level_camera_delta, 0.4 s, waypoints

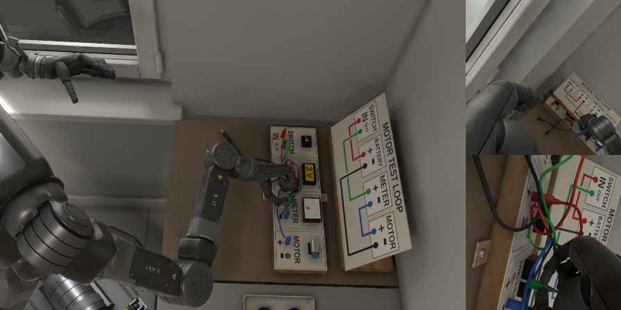R 216 1139 534, 56 50 -66, 78 -4 63, 0, tips 18 35 107, 19 56 109, 7 45 63, -10 43 55, -22 42 50. L -297 1012 785, 72 15 -67, -69 6 -72, 96, tips 15 12 123, 21 -106 124, 4 -106 125, -13 -107 122, -28 -104 102. Base. Camera 1202, 5 86 50, 100 -6 0

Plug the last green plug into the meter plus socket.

R502501498500500500499t500508496i501492495m500500500r500500500l500500500 L500500500 B500500500
